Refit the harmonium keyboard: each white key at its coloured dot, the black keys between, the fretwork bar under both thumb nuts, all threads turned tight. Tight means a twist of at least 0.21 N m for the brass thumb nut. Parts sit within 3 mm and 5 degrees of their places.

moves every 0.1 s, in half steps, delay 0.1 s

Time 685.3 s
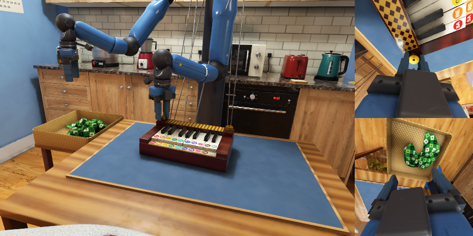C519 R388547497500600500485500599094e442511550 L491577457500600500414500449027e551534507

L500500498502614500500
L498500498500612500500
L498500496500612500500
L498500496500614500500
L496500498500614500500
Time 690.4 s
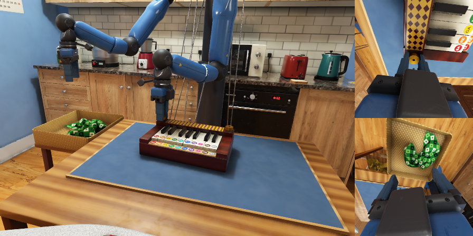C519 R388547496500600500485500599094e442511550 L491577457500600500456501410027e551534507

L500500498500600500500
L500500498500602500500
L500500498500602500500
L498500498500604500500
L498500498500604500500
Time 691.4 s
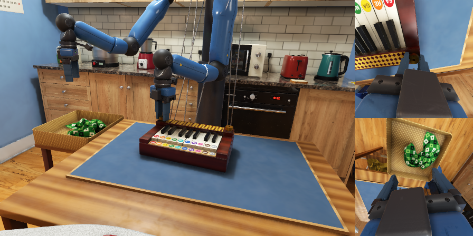C519 R388547497500600500485500599094e442511550 L491577457500600500429501571027e551534507

L496500498500604500500
L496500498500602502500
L496500500502602502500
L496500500500604500500
L496500500500604500500
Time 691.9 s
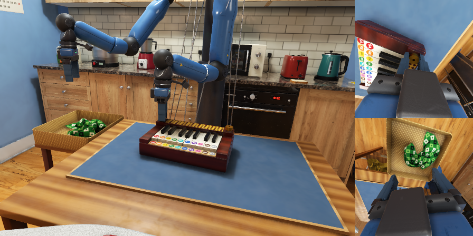C519 R388547496500600500485500599094e442511550 L491577457500600500521500598027e551534507

L496502500500604500500
L496502502500604500500
L496502502502596500500
L496502502502558500500
L496500502500520500500
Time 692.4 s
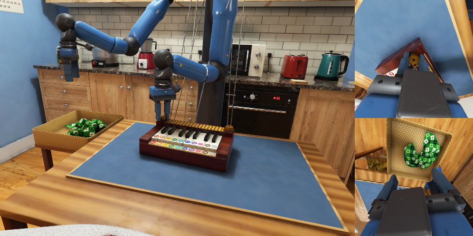C519 R388547496500600500485500599094e442511550 L491577457500600500593500538027e551534507

hold
hold
L498500502500508500500
L498500502500516500500
L498500502500518500500
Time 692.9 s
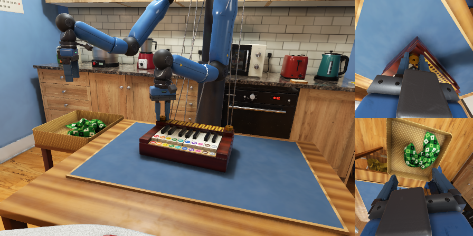C519 R388547496500600500485500599094e442511550 L491577457500600500596500526027e551534507

L498500502500518500500
L498500502500518500500
L498500502502518500500
L498500502502518500500
L498500502500518500500
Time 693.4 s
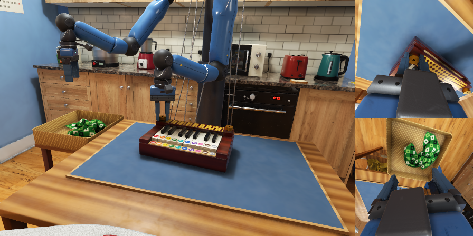C519 R388547496500600500485500599094e442511550 L491577457500600500600500509027e551534507

L498500502500520500500
L498500502500520500500
L498500502500520500500
L498500502500518500500
L500500500500498500500
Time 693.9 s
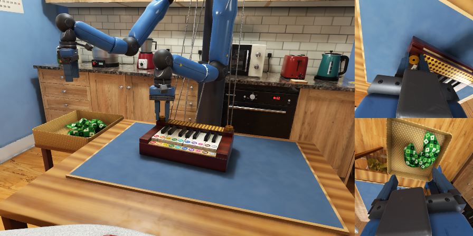C519 R388547496500600500485500599094e442511550 L491577457500600500600500491027e551534507

hold
hold
hold
hold
L500500502500508500500
L500500502500516500500
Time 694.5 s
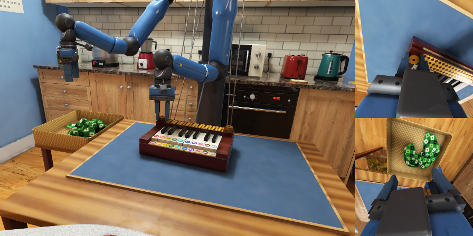C519 R388547497500600500485500599094e442511550 L491577457500600500600500491027e551534507

L500500500500522500500
L500500500500526500500
L500500500500526500500
L500500500500524500500
L500500500500524500500
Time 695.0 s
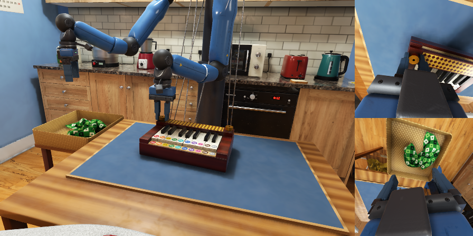C519 R388547497500600500485500599094e442511550 L491577457500600500596500473027e551534507

L500500500500522500510
L500500500500514500507
hold
hold
hold
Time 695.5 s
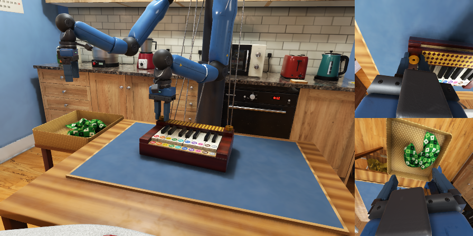C519 R388547497500600500485500599094e442511550 L491577457500600500591500459027e551534507

hold
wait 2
L500486502
L500474502
L496474506500502500500
L490480516500506500540
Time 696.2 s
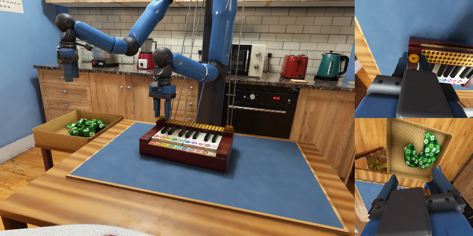C519 R388547496500600500485500599094e442511550 L491574457500600500591500459034e551534507

L475486542500518500540
L461488565500528500540
L451486581500534500540
L449484585502536500540
L461488565502528500540
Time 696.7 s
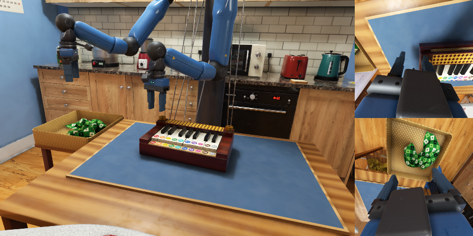C519 R388547496500600500485500599094e442511550 L483570470500600499581499442054e551534507

L475496540500516500500
L488500518502508500500
hold
hold
hold
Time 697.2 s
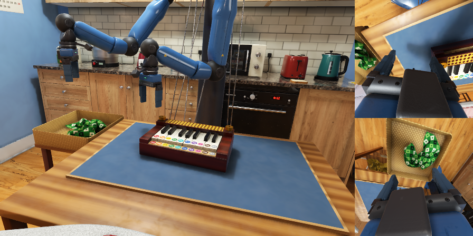C519 R388547496500600500485500599094e442511550 L477569481500600500571500430094e548533507

hold
hold
hold
hold
hold
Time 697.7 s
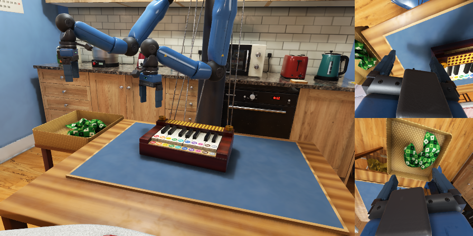C519 R388547497500600500485500599094e442511550 L477569481500600500571500430094e548533507

hold
hold
hold
hold
hold
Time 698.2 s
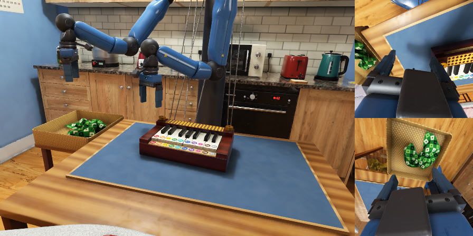C519 R388547496500600500485500599094e442511550 L477569480500600500572500430094e548533507

done
